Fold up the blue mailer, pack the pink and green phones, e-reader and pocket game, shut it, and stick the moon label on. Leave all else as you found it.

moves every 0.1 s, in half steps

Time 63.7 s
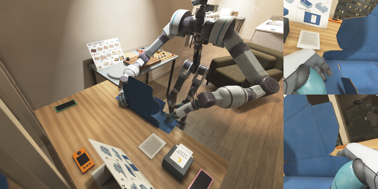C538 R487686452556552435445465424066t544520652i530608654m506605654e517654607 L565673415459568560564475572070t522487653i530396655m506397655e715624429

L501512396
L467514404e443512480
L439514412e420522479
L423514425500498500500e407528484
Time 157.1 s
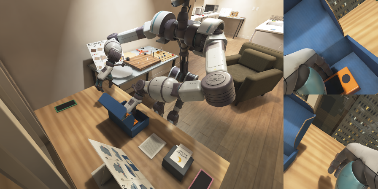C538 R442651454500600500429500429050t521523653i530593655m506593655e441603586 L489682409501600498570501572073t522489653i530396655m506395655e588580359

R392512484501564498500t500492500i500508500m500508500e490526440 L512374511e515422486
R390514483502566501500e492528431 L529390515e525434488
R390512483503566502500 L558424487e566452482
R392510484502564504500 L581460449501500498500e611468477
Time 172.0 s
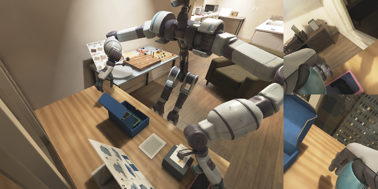C538 R443651455500600500430500428066t521515653i530601655m506601654e439597588 L583678307503600501432501573064t521484653i530400654m506400654e658568359

hold
hold
hold
L500506500
L502510501
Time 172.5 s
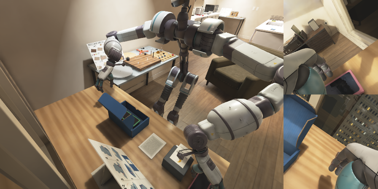C538 R443651455500600500430500428066t521515653i530601655m506601654e439598588 L583679307503600501432501573064t521484653i530400654m506400654e658568359

L502512501
L502512501
L502512501500498500500
L502512501
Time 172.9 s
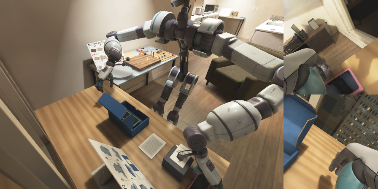C538 R443651455500600500430500428066t521515653i530601655m506601654e439598588 L584681308503600501431501572064t521484653i530400654m506400654e658569359

L500512500
L502512501
L502510501
L503510499
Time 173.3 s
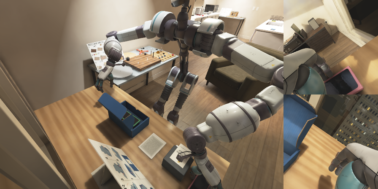C538 R443651455500600500430500428066t521515653i530601655m506601654e439598588 L584684308503600501431501572063t521484653i530400654m506400654e657571359

L502512501
L500500500
hold
hold
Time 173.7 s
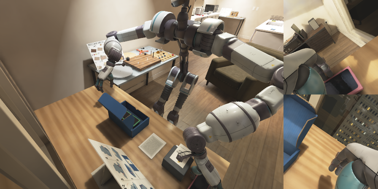C538 R443651455500600500430500428066t521515653i530601655m506601654e439598588 L584684308503600501431501572064t521484653i530400654m506399654e657571359

L500500500
hold
hold
L502500501502498501500t500497500m500502500
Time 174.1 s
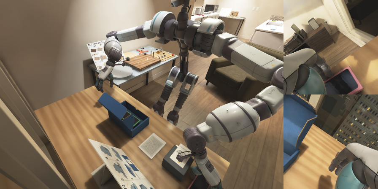C538 R443651455500600500430500428066t521515653i530601655m506601654e439598588 L584683308503600501431501572064t521484653i530400654m506399654e657571359

Lt500494500m500506500
L503500499t500490500m500509500
Lt500501500m500511500
Lm500512500
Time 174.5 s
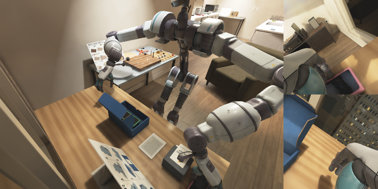C538 R443651455500600500430500428066t521515653i530601655m506601654e439598588 L584683308502600502430500572057t522480653i530400654m505407655e658571359

Lt501489499i500509500m500503499
Lt502472495i500518498m501504498
Lt503460491i500524496m501507497
Li500517496
hold
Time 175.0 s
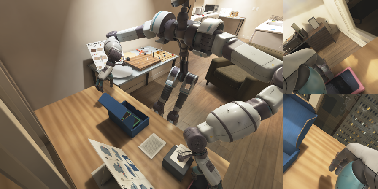C538 R443651455500600500430500428066t521515653i530601655m506601654e439598588 L584683308502600502430500572049t522476653i530408654m506405655e658571359

L500502500t503466490i499517496
L500500500
L500496500
L501492498
L500484500
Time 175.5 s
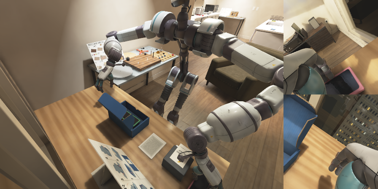C538 R443651455500600500430500428066t521515653i530601655m506601654e439598588 L584682308502600502430500572049t521475653i530407654m506404655e658570359

L500480500
L497478501
L498478499
L500486500
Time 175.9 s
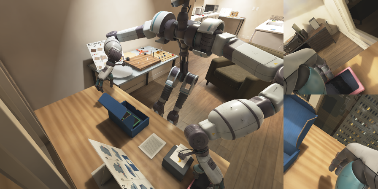C538 R443651455500600500430500428066t521515653i530601655m506601654e439598588 L584678308502600502430500572049t521475653i530407654m506404655e660569359

hold
L500500500
hold
L500498500
hold
L502498501
